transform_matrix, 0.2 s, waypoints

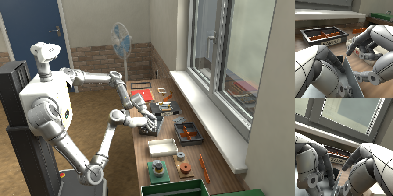R 598 -56 52, 54 13 -83, 81 -35 47, 25, tips 14 21 135, 16 79 136, 7 47 80, -11 43 71. L 588 -28 18, -24 -60 -76, -93 37 0, 22, tips 14 -25 134, 15 -80 136, 7 -47 80, -11 -44 71. Base. Camera 471 -1196 837, 9 89 -44, 99 -12 -4
right matrix: 0.229 0.811 0.538 0.598 0.930 -0.346 0.126 -0.056 0.289 0.471 -0.833 0.052; gripper: 0.025; thumb: 0.014 0.021 0.135; index: 0.016 0.079 0.136; middle: 0.007 0.047 0.080; ring: -0.011 0.043 0.071
left matrix: -0.276 -0.931 -0.240 0.588 -0.708 0.365 -0.604 -0.028 0.650 0.004 -0.760 0.018; gripper: 0.022; thumb: 0.014 -0.025 0.134; index: 0.015 -0.080 0.136; middle: 0.007 -0.047 0.080; ring: -0.011 -0.044 0.071
base: 0.000 0.000 0.000

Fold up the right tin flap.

right matrix: 0.233 0.808 0.541 0.599 0.926 -0.355 0.132 -0.054 0.298 0.470 -0.831 0.052; gripper: 0.010; thumb: 0.015 0.026 0.134; index: 0.017 0.078 0.136
left matrix: -0.278 -0.930 -0.240 0.585 -0.708 0.367 -0.604 -0.032 0.649 0.002 -0.760 0.010; gripper: 0.028; thumb: 0.013 -0.019 0.136; index: 0.017 -0.079 0.135
